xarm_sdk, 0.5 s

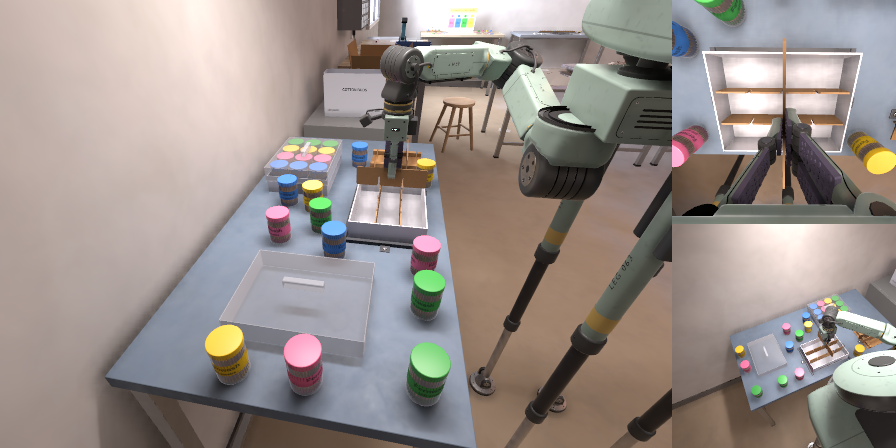R 548 -110 134, 0 0 -100, 3 -100 0, 2. Base. Camera 526 656 506, 18 -80 -58, -98 -21 -1
arm.set_servo_cartesian([547.7, -110.2, 134.2, -179.8, 0.1, 1.6])
arm.set_gripper_position(14)
base.move(0.0, 0.0, 0.0)

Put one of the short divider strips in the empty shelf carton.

arm.set_servo_cartesian([547.5, -111.6, 108.9, -179.8, 0.1, 1.1])
arm.set_gripper_position(0)
base.move(0.1, 0.0, 0.0)
